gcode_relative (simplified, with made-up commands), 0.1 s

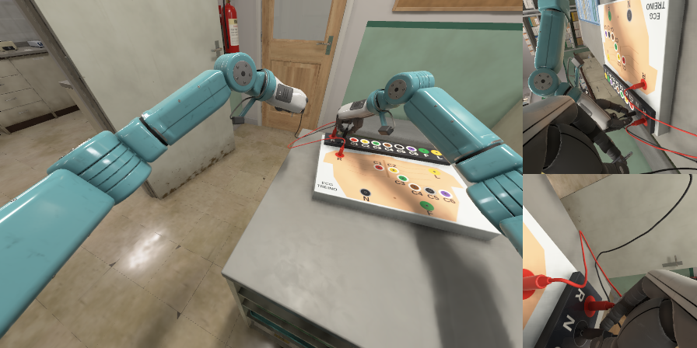R 754 -299 84, 40 -30 -87, 60 80 0, 3, tips 16 35 124, 16 60 125, 7 45 63. L 705 -93 177, 79 -25 -56, 31 95 0, 1, tips 16 -35 124, 16 -57 126, 7 -45 62. Base. Head 0 43. Camera 203 0 388, 73 0 -68, 0 -100 0

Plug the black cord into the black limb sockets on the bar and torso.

T1 G91 G1 X0.3 Y-0.8 Z2.0 A1.9 B3.2 C-0.4 S4.8
T2 G91 G1 X0.0 Y0.0 Z0.0 A0.0 B0.0 C0.0 S0.0
